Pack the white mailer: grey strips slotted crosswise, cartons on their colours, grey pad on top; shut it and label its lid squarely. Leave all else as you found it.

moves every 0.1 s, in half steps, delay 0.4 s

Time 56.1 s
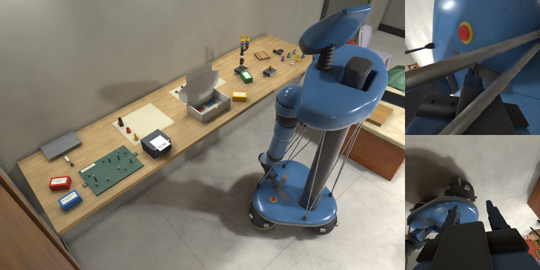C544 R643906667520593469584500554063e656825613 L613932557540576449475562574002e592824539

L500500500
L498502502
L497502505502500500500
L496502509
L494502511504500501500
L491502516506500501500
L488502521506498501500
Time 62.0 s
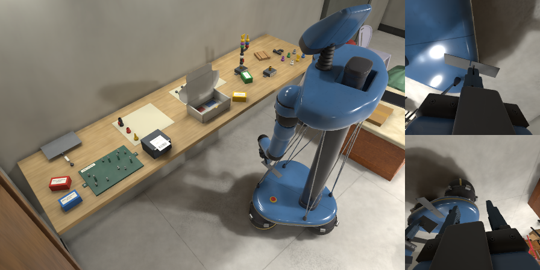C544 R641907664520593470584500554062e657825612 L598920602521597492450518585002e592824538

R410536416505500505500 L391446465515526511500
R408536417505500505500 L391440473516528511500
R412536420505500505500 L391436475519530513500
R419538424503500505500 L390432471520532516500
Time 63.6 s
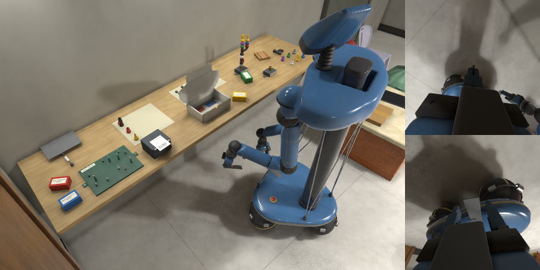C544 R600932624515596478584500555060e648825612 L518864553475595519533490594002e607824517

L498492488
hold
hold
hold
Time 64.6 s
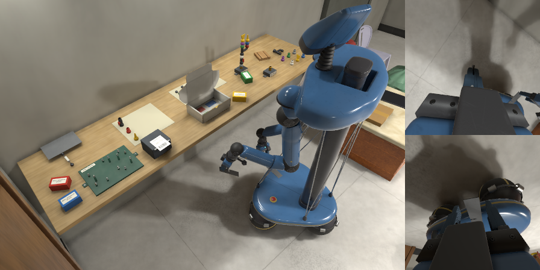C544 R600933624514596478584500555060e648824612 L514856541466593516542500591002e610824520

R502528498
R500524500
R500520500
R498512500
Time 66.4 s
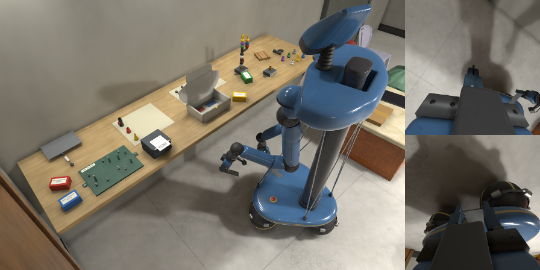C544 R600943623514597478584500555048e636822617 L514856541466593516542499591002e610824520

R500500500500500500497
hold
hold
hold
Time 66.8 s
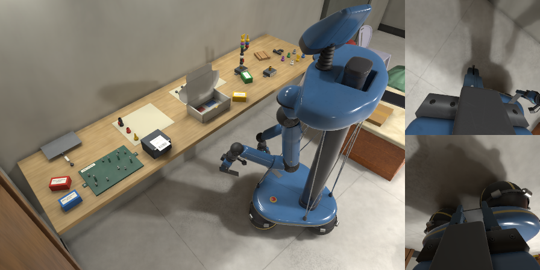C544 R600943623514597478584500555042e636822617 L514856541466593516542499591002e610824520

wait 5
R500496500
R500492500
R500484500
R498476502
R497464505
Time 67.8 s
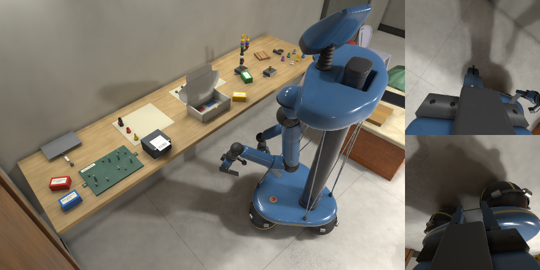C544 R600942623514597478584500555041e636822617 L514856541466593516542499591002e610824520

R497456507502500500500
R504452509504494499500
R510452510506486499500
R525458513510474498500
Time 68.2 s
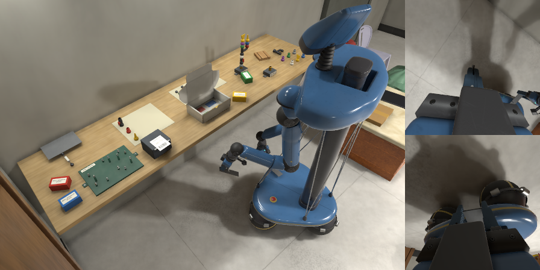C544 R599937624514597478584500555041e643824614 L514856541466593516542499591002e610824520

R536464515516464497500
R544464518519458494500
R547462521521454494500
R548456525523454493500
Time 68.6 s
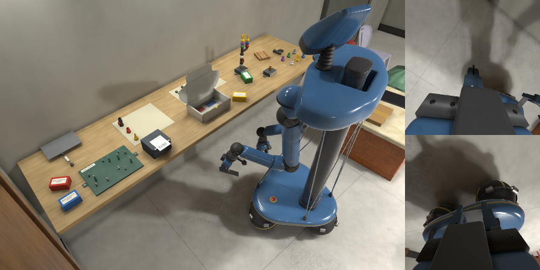C544 R602927626516597485577497563041e654825610 L514856541466593516542499591002e610824520

R548448527523454491500
R547440531524456489500
R548432533526456489500
R546422536528458488500
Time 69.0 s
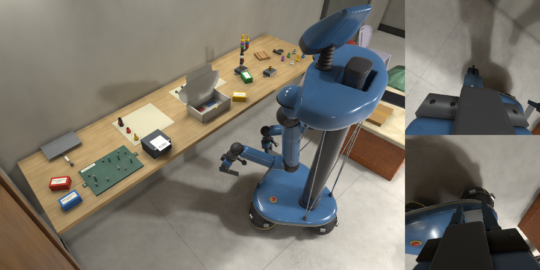C544 R612918631522597507552482583041e667825605 L514856541466593516542499591002e610824520

R544414538528460486500
R544406536528462486500
R542400536530464486500
R540396535530468486500
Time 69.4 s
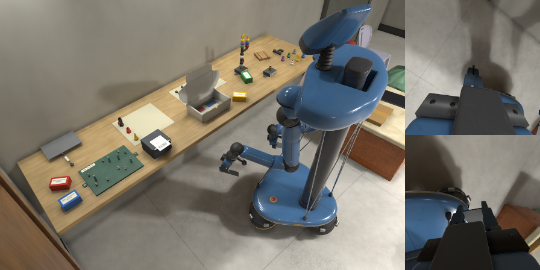C544 R622903638523592533521462590041e682822603 L514856541466593516542499591002e610824520

R537396533528472486500
R532408528524478487500
R525426522518482490500
R515450515513488493500
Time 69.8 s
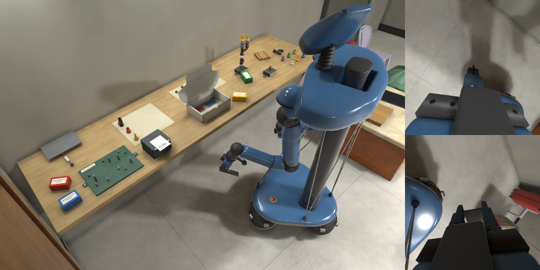C544 R631881645519580557492443582041e698816604 L514856541466593516542499591002e610824520

R508472509507494496500
R503488504504498497500
hold
hold
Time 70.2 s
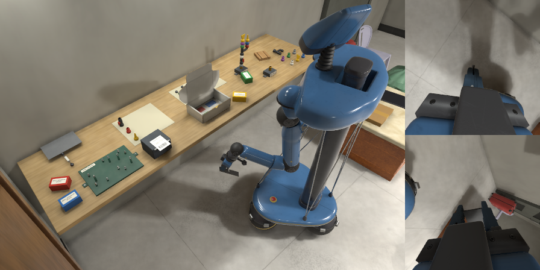C544 R637864650516570570477434571041e707811606 L514856541466593516542499591002e610824520

hold
hold
L500498500
R500494500e500494500 L500492500e500494500
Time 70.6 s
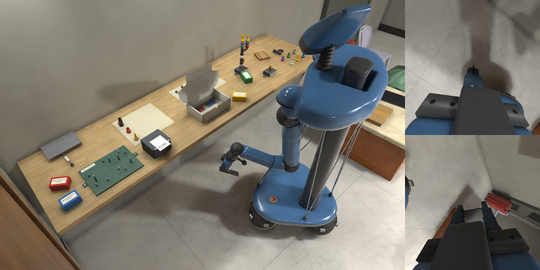C544 R637863651516569571476433570041e707811606 L514856541466593516542500591002e610824520

R500488500e500486500 L498486500e500486500
R502480500e500480500 L500480500e500480500
R500474500e500474500 L500476500e502474500
R500468500e500468500 L500470500e502468500
R500464500e500464500 L500464500e502462500
R500458500e500460500 L500456500e500460500
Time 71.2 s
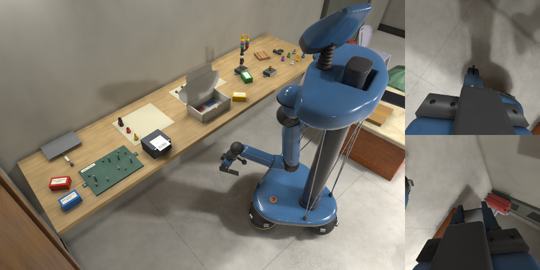C544 R637861651516569571476433570041e707808606 L514853541466593516542500591002e609821520

R500452500e500458500 L500450500e498458500
R500450500e500458500 L500450498e498460500
R500454500e500460500 L500454498e500460500
R500456500e500460500 L500458500e500460500
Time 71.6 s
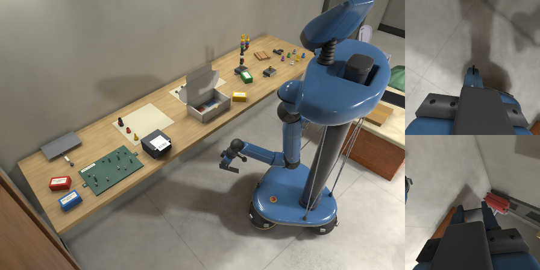C544 R637853651516569571476433570041e707800606 L514846541466593516542500591002e609813520

R500458500e500460500 L500460500e502460500
R500460500e500460500 L500460500e502460500
R500460500e500460500 L500460500e502460500
R500462500e500460500 L500462500e502460500
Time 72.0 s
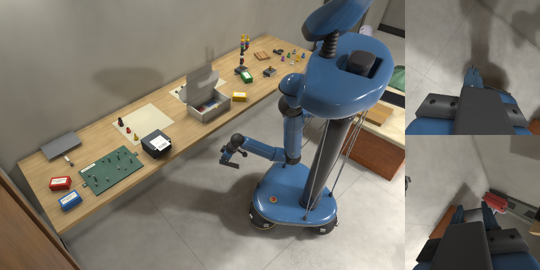C544 R637842651516569571476433570041e707791606 L514835541466593516542499591002e609804520

R500460500e500460500 L500460500e502460500
R500460500e500460500 L500460500e502460500
R500458500e500460500 L500458500e500460500
R500460500e500460500 L500460500e502460500
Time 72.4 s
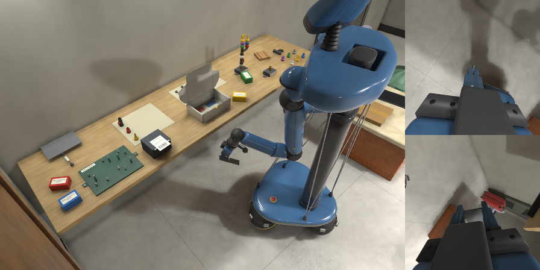C544 R637833651516569571476433570041e707782606 L514826541466593516542500591002e609795520

R500460500e500460500 L500460500e502458500
R500458500e500460500 L500458500e502458500
R500458500e500460500 L500458500e502458500
R500460500e500460500 L500460500e502458500
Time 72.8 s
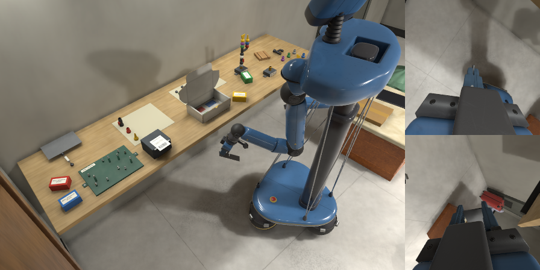C544 R637824651516569571476433570041e707773606 L514817541466593516542500591002e609786520

R500458500e500460500 L500458500e500460500
R500458500e500460500 L500458500e500460500
R500460500e500460500 L500460500e502460500
R500462500e500460500 L500462500e502460500
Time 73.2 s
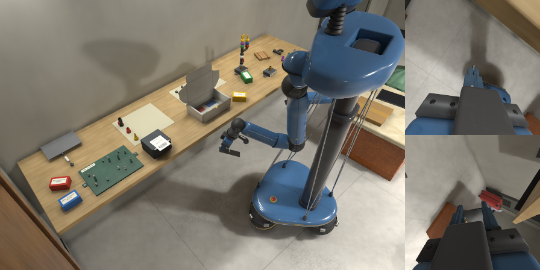C544 R637815651516569571476433570041e707764606 L514808541466593516542500591002e609777520

R500462500e498460500 L500462500e502460500
R500458500e500460500 L500458500e500460500
R500460500e500460500 L500458500e502460500
R500458500e500460500 L500458500e500460500
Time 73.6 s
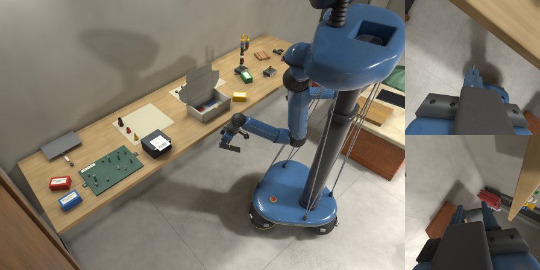C544 R637806651516569571476433570041e707755606 L514799541466593516542500591002e609768520

R500460500e500460500 L500462500e502460500
R500460500e500460500 L500460500e502460500
R500458500e500460500 L500458500e500460500
R500458500e500460500 L500458500e500460500
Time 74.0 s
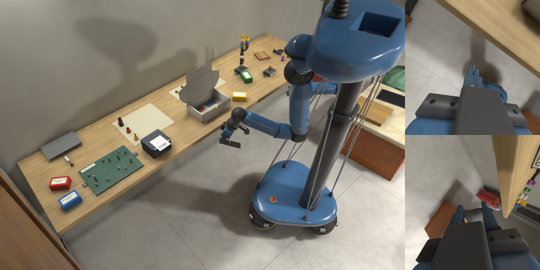C544 R637797651516569571476433570041e707746606 L514790541466593516542500591002e609759520

R500460500e500460500 L500460500e500460500
R500462500e500460500 L500462500e502460500
R500460500e500460500 L500460500e502460500
R500458500e500460500 L500458500e500460500
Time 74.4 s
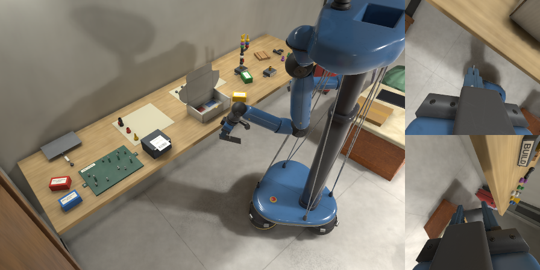C544 R637788651516569571476433570041e707737606 L514781541466593516542500591002e609750520

R500460500e500460500 L500460500e502460500
R500462500e500460500 L500460500e502460500
R500460500e500460500 L500460500e502460500
R500458500e500460500 L500460500e500460500
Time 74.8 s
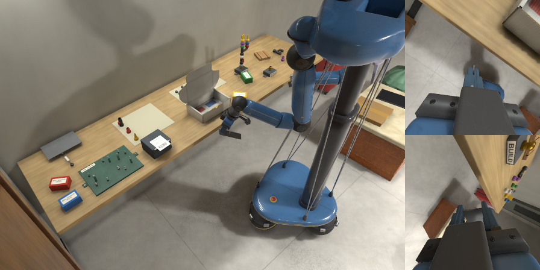C544 R637779651516569571476433570041e707728606 L514772541466593516542500591002e609741520

R500462500e500460500 L500462500e502460500
R500468500e498460500 L500466500e504458499
R500474500e498464500 L500474500e504462499
R502480500e500476502 L500482500e504474499
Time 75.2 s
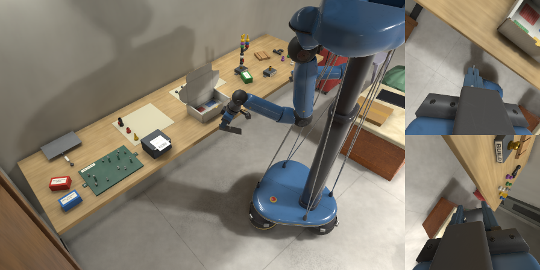C544 R637771651516569571476433570041e707719606 L514763541466593516542500591002e609732520

R502486500e500486502 L500486500e502486500
R500492500
hold
hold
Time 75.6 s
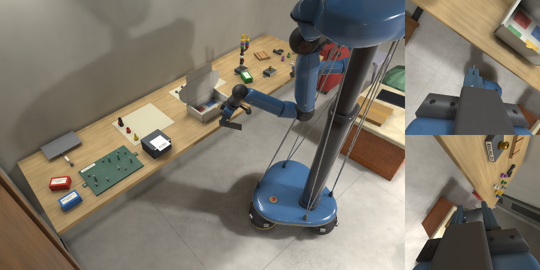C544 R637764651516569571476433570041e707712606 L514757541467593516542499591002e610724520

hold
R486492501500494502500 L492488510502500502500
R466484503503488504500 L484474522505500505500
R436472505505476505500 L474456542507500507500
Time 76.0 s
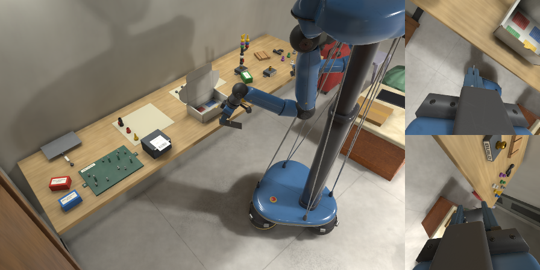C544 R637763651516569571476433570041e707711606 L514756541467593516542500591002e610724520

R409460506507466507500 L464438562512500508500
R391446506510460508500 L459422578516500509500
R382434503512454508500 L461412588518502511500
R384424499516452509500 L468408592520502510500
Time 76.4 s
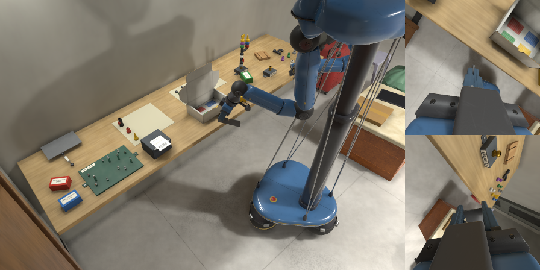C544 R630759651507567574471431566041e705712608 L511750546463591519542498591002e606724520

R389418494520454508500 L478406592522502508500
R393410487524456509500 L490402592524502505500
R401404483526458509500 L498402592524504505500
R408398480530460508500 L507404595523504503500
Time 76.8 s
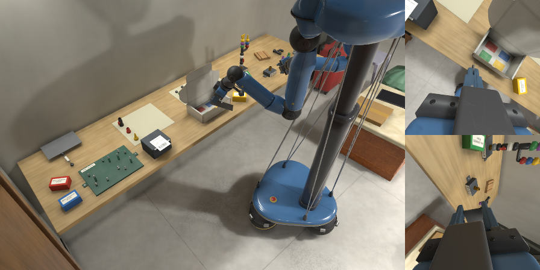C544 R605746652478560577456423547041e698716609 L502732565457585531543489590002e591725523

R413392475533462510500 L513412593521504502500
R423388471535466511500 L514434597518506496500
R431388471537468511500 L513460604514506491500
R440408475535474509500 L508494611509504484500
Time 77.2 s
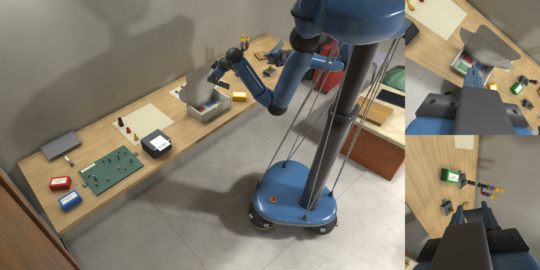C544 R582725648450542575450415515041e689720611 L502710585455577546545476586002e576723532

R447440482531482510500 L507520617506504480500
R454496493522490510500 L512534620503506477500
R462548506514496507500 L520540620500506478500
R470588514507500505500 L530542618498504478500
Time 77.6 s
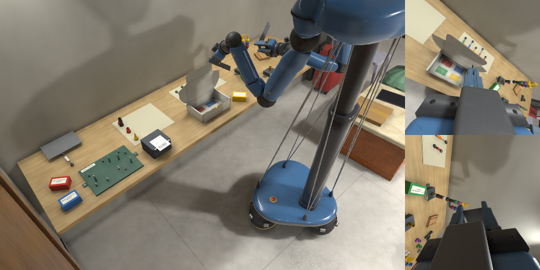C544 R567702642431519570457412481041e680722611 L504701608461574555546464581002e567719544

R477614517 L540542616498502478500
R484624513500498500500 L551540612496502478500
R491620508500496498500 L559540609494502479500
R496600503497494496500 L565542601494502479500
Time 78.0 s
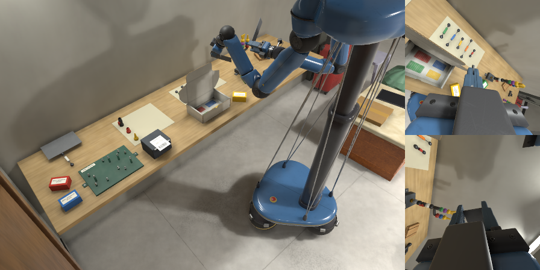C544 R558709643427506568463413468041e678723610 L509710635477580556542457580002e563713556

R498574502497496496500 L567546590494502481500
R500544500497498496500 L564552575493502487500
R502518500 L557560558496500491500
R502504500 L546568544499500494500
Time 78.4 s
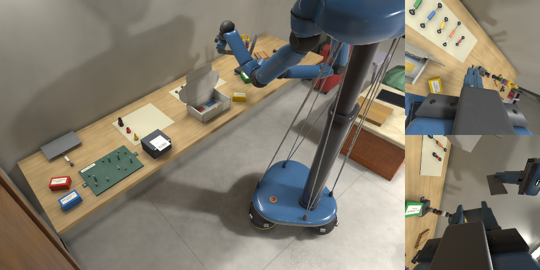C544 R555735645425507566463413467041e678723609 L521718659491585552535454581002e564707569

L537574531
L535570521
L536562515
L538544505
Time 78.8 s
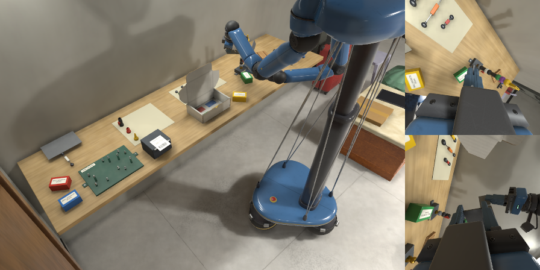C544 R555741645425509565462413468041e678723608 L534731674498587549532454583002e568703576

L542524496
L544506485
L545494479
L540490478
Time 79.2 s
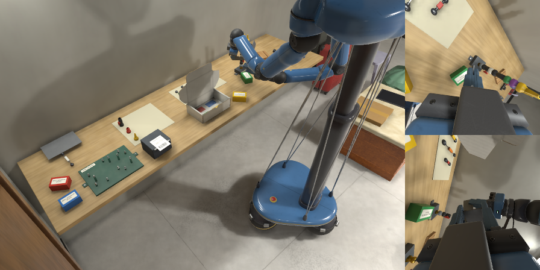C544 R555741645425509565462413468041e678723608 L542744677498587549532454583002e572705575

L535490481
L527494484
L520496490
L513498495
